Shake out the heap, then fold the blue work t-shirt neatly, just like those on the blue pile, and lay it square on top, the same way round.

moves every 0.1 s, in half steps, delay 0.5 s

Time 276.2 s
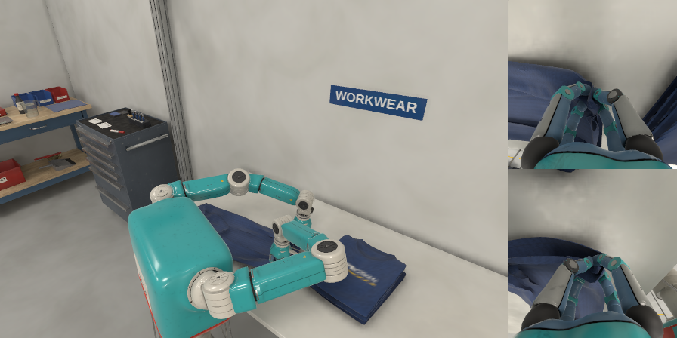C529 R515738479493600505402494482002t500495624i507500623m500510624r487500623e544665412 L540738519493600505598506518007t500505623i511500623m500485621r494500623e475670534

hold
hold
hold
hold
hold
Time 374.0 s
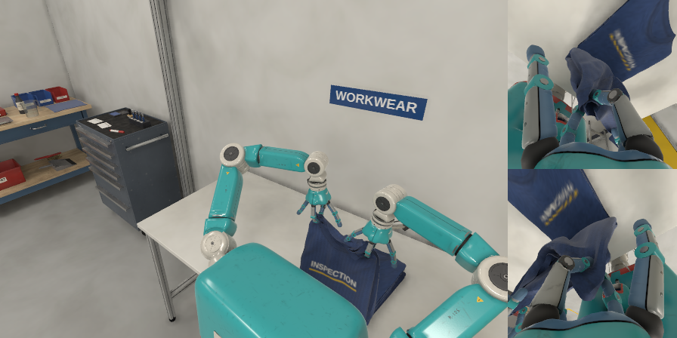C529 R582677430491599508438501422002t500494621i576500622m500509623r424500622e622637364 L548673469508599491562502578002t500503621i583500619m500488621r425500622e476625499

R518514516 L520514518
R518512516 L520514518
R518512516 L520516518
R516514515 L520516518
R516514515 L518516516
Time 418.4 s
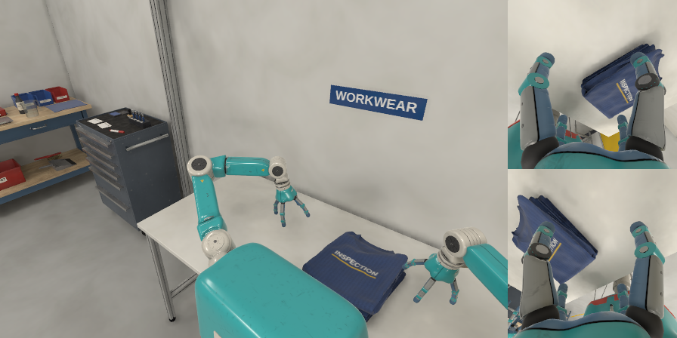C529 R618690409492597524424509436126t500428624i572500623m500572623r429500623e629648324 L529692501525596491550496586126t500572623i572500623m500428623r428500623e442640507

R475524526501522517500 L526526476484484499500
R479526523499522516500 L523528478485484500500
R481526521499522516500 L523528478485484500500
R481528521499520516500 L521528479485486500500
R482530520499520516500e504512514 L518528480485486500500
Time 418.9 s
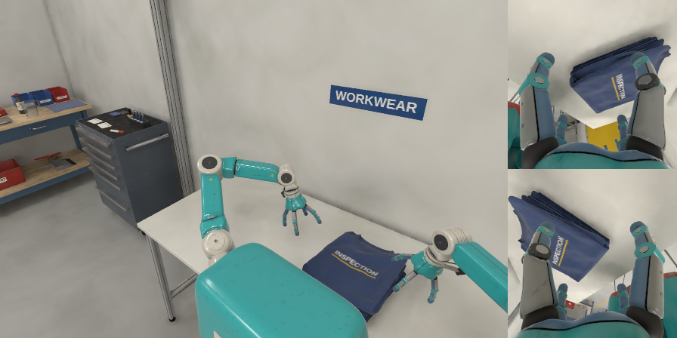C529 R611695417482595526412496453126t500428624i572500623m500572623r429500623e631650332 L538698494527594480537509593126t500572623i572500623m500428623r428500623e451640509

R482532518499522516500e503512509 L516532482483484501500
R483532516501522517500e504516507 L515532484484484499500
R485534516501522517500 L513532485485486500500
R487532515499522516500 L512532487489488501500
R488536513498518514500 L510536488494492500500
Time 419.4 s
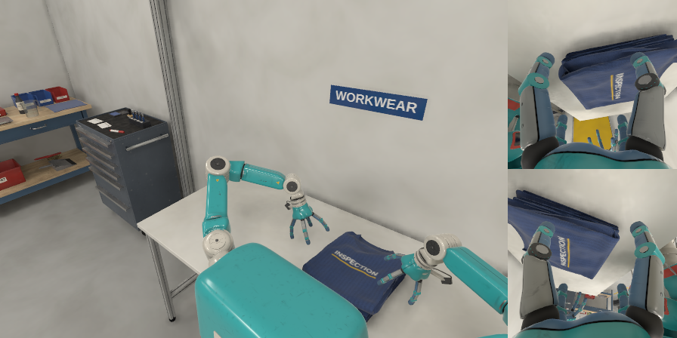C529 R605703424473592529406482472126t500428624i572500623m500572623r429500623e633654337 L545706488530591471523522595126t500572623i572500623m500428623r428500623e457643511

R488538511500512508500 L510538488496496499500
R488544511501506504500 L507540490
R489550509 L505542491
R491550508 L504542493
R494542505e502516513 L504534495e518508501
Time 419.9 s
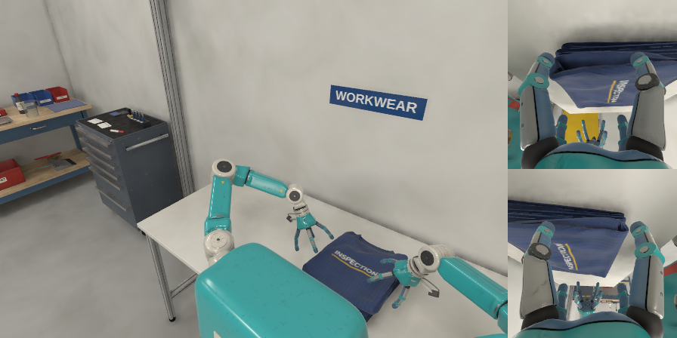C529 R602712429467588535406468490126t500428624i572500623m500572623r429500623e634658339 L548715484533587464511534593126t500572623i572500623m500428623r428500623e462648513

R495532503 L501524496
R496518501 L499514498
R498510499 L499508498
hold
hold
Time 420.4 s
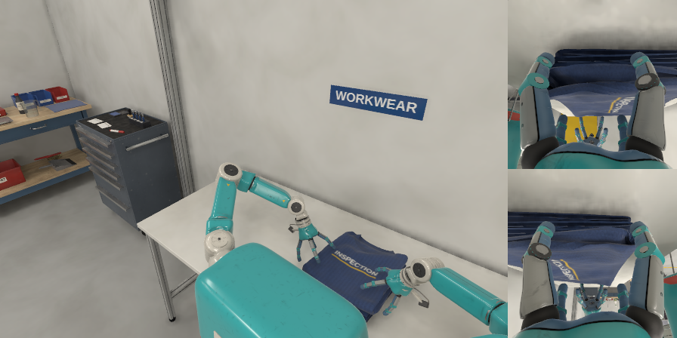C529 R599725432465586536407464496126t500428624i572500623m500572623r429500623e635665343 L551726482534586463509536593126t500572623i572500623m500428623r428500623e467653514

L498498499
hold
hold
L500496500
R499496502 L502496501
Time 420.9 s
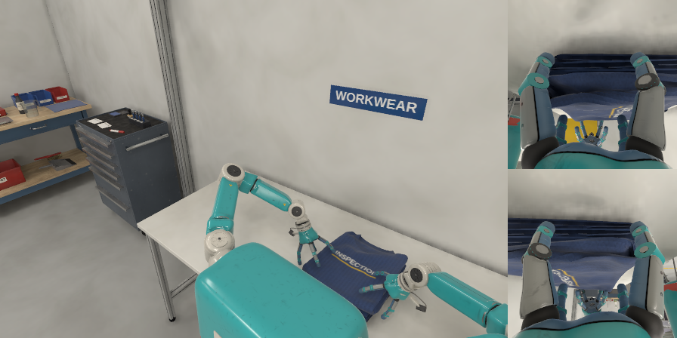C529 R598731432465586536407464495126t500428624i572500623m500572623r429500623e635667345 L551731481534586463509536593126t500572623i572500623m500428623r428500623e469654515

R500496506 L506496502
R502496509 L508496500502500501500
R501496511 L510498501
R499496510 L510498501
R497496510 L509496498
R497496510 L507496496
R495498509 L508496494
R493498508 L508496494501500498500
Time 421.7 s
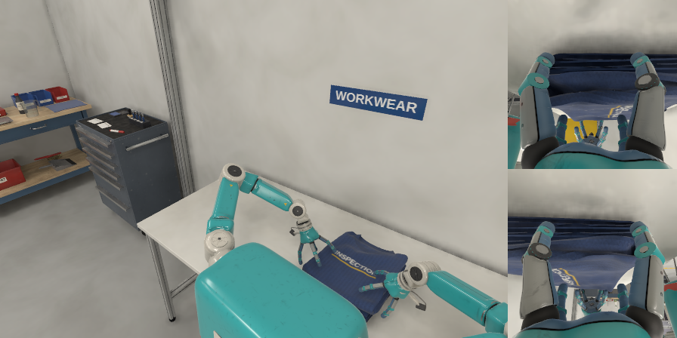C529 R599730433465586536407464495126t500428624i572500623m500572623r429500623e635667346 L552731482534587463509536593126t500572623i572500623m500428623r428500623e470654515

R493498508 L508498494
R493498508 L509498492
R493498508 L509498492
R491496508 L507496492
R490496505 L506496493
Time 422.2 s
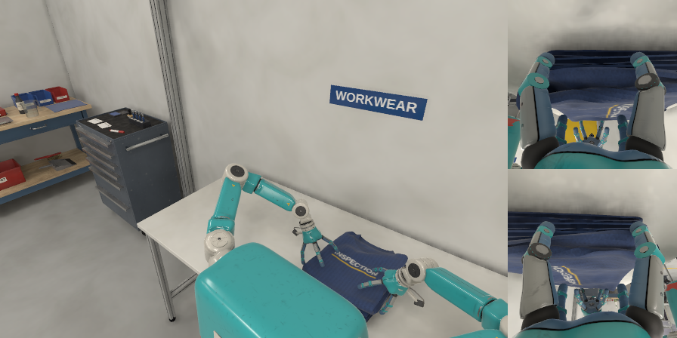C529 R598730436465586536407464495126t500428624i572500623m500572623r429500623e635668349 L555730481534587464509535593126t500572623i572500623m500428623r428500623e473654514

R493498504 L504496495
R495498503 L503498497
L501498496
hold
hold
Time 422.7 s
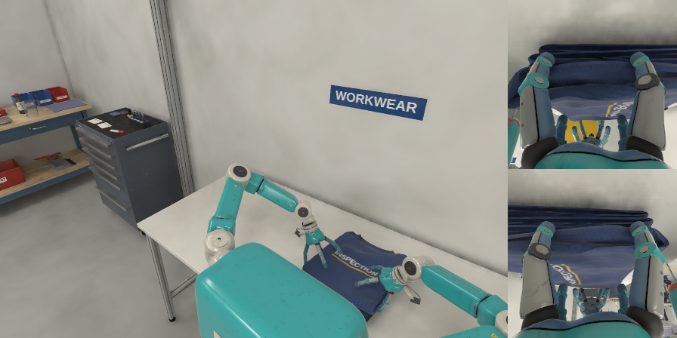C529 R597730439465586536407464495126t500428624i572500623m500572623r429500623e635668352 L558731480535587464509535593126t500572623i572500623m500428623r428500623e475654514

hold
R496498499 L500496500
L501496498
R496496501 L501496496
L502496494
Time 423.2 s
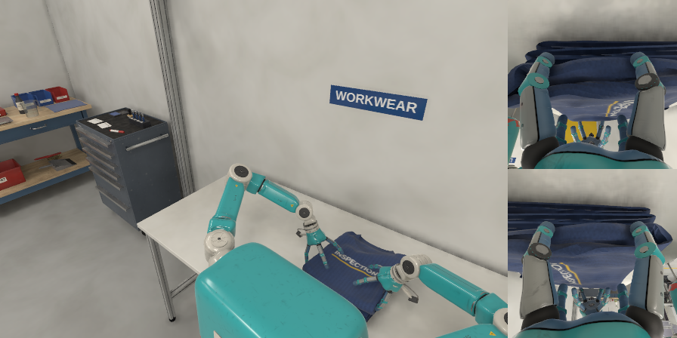C529 R596730440465586536407464495126t500428624i572500623m500572623r429500623e635668353 L558731479535587464509535593126t500572623i572500623m500428623r428500623e476654514

R495496503 L504496495
R495498503
R495498503 L503496497
R495496503 L504496495
R496496501500502500500 L504496495
R496496501 L502498494
R498498501 L502498494t500499501
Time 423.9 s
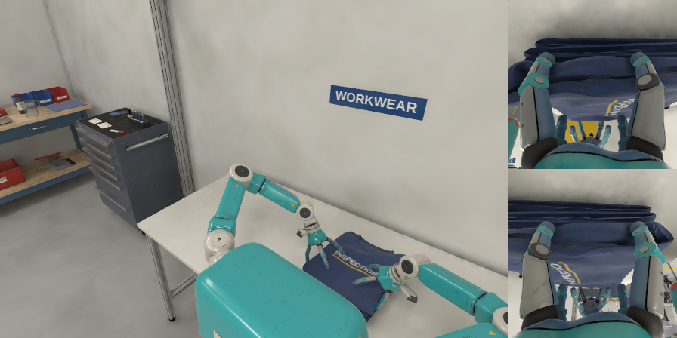C529 R595730440465586536407464495126t500428623i572500623m500572623r429500623e634668353 L559730478535587464509535593126t500572623i572500623m500428623r428500623e477654513

R498498501 Lt500498501
hold
hold
Lt500497501
R501496498 L498498499
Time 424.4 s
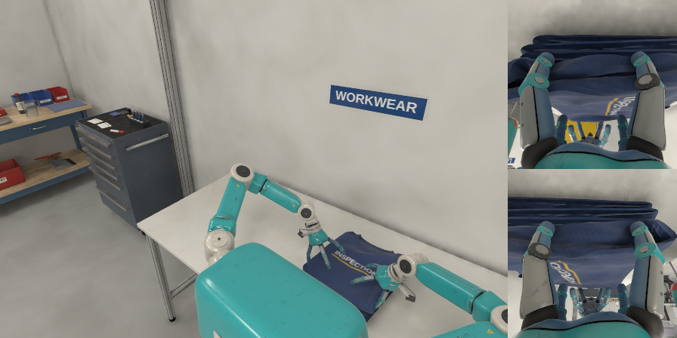C529 R594730441466587537407465496126t500428623i572500623m500572623r429500623e634668354 L560730478535587464509535593126t500573622i572500623m500428623r428500623e478653513

R504496495 L495498503t500496502
R510496488 L491498508
R514498481 L483498514499502502500
R520496477e503492476 L477496522e487504502
R525494472499498498500 L473494527t500502499e467504507
R528490469 L469490528e460504507
R526486468 L467486528
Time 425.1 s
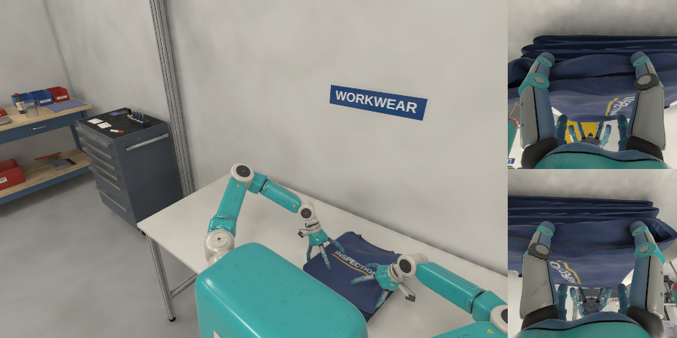C529 R594730441466586537407464496126t500428623i572500623m500572623r429500623e634668354 L560730478535587464509535593126t500573623i572500623m500428623r428500623e478653513

R525480466 L469480526
R524472468 L470472524
R521466471 L470466522
R521462473 L471462520
R521462473 L473460519
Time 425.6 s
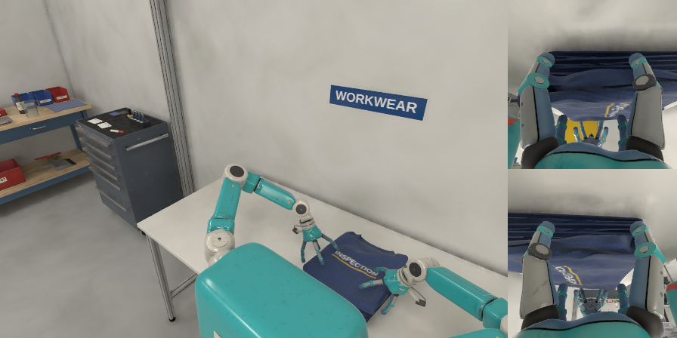C529 R600730436466587536406465496126t500428623i572500623m500572623r429500623e635666347 L555730483534587464510535593126t500570624i572500623m500428623r428500623e471654515

R518462474 L476462518
R516464476 L476464516
R515464477 L476462516
R515462477 L476460516
R515460477 L476460516
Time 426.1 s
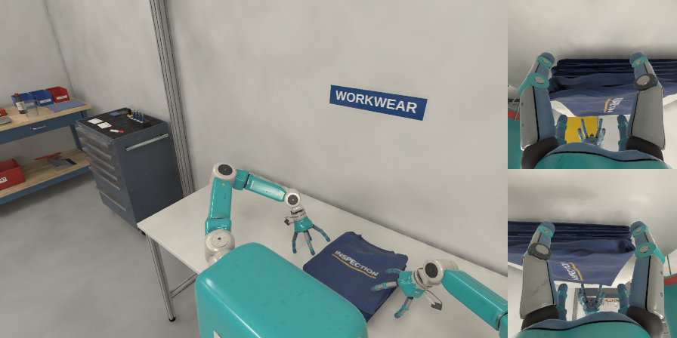C529 R607722427466587536406465496126t500428623i572500623m500572623r429500623e635663337 L546722491534587464510535593126t500572623i572500623m500428623r428500623e460652514

R515460479 L476460516
R515460479e492480479 L479458515
R513458479 L479458513
R512456481 L479456513
R512454481 L479454513
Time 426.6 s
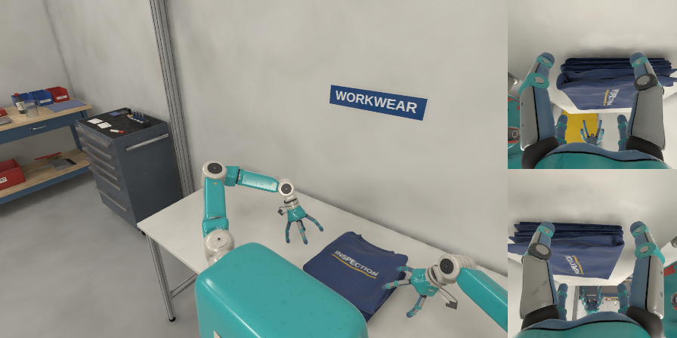C529 R612713420466587536406465496126t500428623i572500623m500572623r429500623e634660329 L540713495534587464510535593126t500572623i572500623m500428623r428500623e452649513

R512452483 L482454511
R509454484 L484454510
R507454483 L484454510
R507456485 L488456507
R505462489 L490462505498500499500
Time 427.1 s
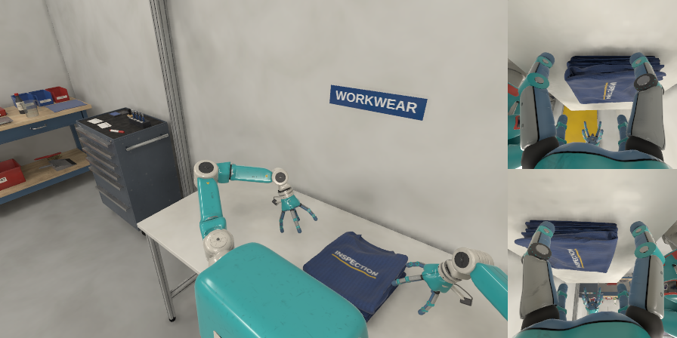C529 R616702415466587536406465496126t500428623i572500623m500572623r429500623e632655323 L534702500534587464510535593126t500572623i572500623m500428623r428500623e445647511

R502472492 L493472504
R501482496 L495480503
R501488498 L498488499
hold
hold
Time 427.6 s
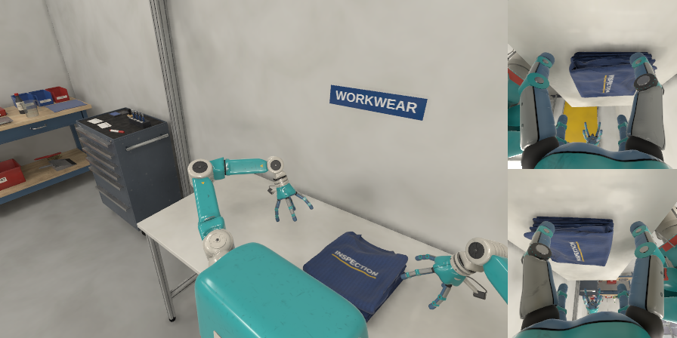C529 R619690411466587536406465496126t500428623i572500623m500572623r429500623e630652320 L530690503534587464510535593126t500572623i572500623m500428623r428500623e441645509

hold
hold
hold
hold
hold
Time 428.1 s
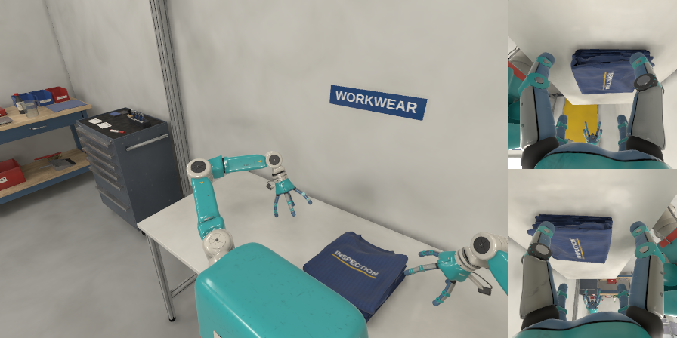C529 R619686410466587536407465496126t500428623i572500623m500572623r429500623e630651320 L529686503534587463510536593126t500572623i572500623m500428623r428500623e441644508

hold
hold
hold
hold
hold
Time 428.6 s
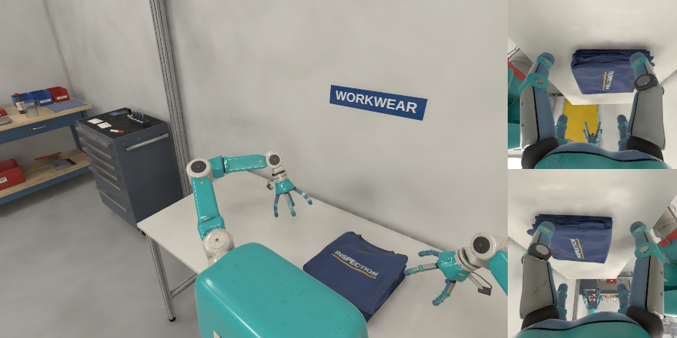C529 R619686410466587536407465496126t500428623i572500623m500572623r429500623e630651320 L529686503534587463510536593126t500572623i572500623m500428623r428500623e441644508

hold
hold
hold
hold
hold
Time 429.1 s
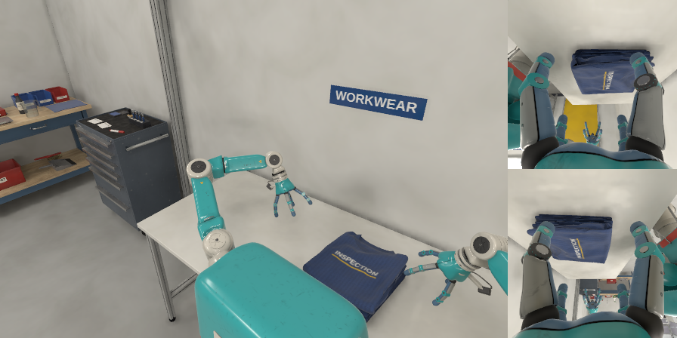C529 R619686410466587536407465496126t500428623i572500623m500572623r429500623e630651320 L529686503534587463510536593126t500572623i572500623m500428623r428500623e441644508

done
